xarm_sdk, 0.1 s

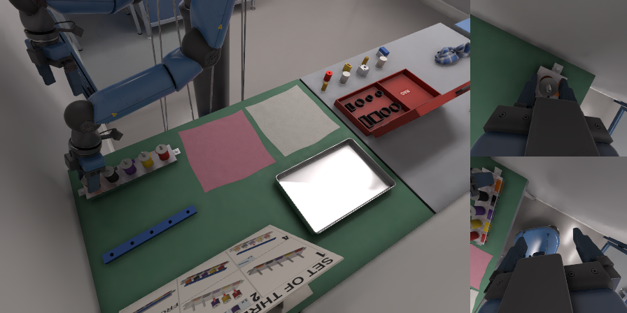R 344 -228 1022, 25 0 -97, 0 -100 0, 94. L 535 -51 891, 38 -16 -91, -38 -92 0, 44. Base. Camera 661 440 1530, -49 -19 -85, -40 92 2
right.set_servo_cartesian([344.1, -228.5, 1021.9, 179.9, -14.2, 0.0])
right.set_gripper_position(850)
left.set_servo_cartesian([534.5, -51.3, 890.8, 179.7, -24.1, -22.4])
left.set_gripper_position(401)
base.move(0.0, 0.0, 0.0)

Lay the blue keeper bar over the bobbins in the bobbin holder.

right.set_servo_cartesian([344.1, -228.3, 1022.0, 179.8, -14.2, 0.0])
left.set_servo_cartesian([534.3, -51.0, 904.0, 179.7, -24.2, -22.4])
base.move(0.0, 0.1, 0.0)
